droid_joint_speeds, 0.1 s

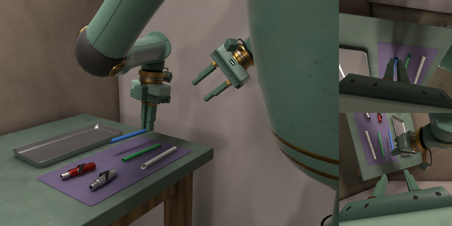R joints 34 -12 -46 72 62 -71 95, 432 209 995, 12 75 -65, 48 53 70, 45. L joints 26 38 -31 86 79 -117 15, 423 359 895, -6 10 -99, -71 -70 -3, 10. Torso joints 465. Camera -432 314 1175, 96 -2 -27, -2 -100 0

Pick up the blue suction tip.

[0.00, 0.00, 0.00, 0.01, -0.01, 0.00, 0.01, 0.59, 0.13, 0.34, -0.05, 0.68, 0.73, -0.62, 0.24, 1.00, 0.000]
